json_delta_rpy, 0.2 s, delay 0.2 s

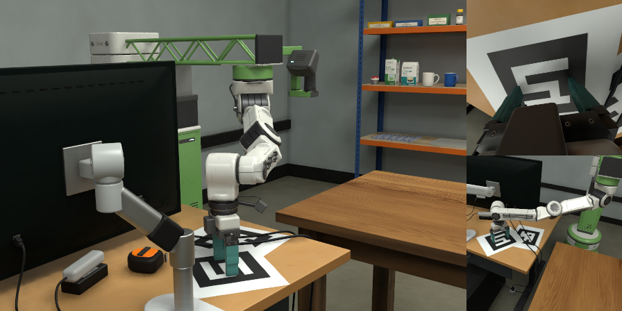R 703 -588 754, 2 -1 -100, -84 54 -2, 94. Camera 1476 -1463 1250, -63 75 -20, 76 64 -2

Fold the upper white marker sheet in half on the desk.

{"arm": {"position": {"x": -1.0, "y": -0.1, "z": -0.5}}}
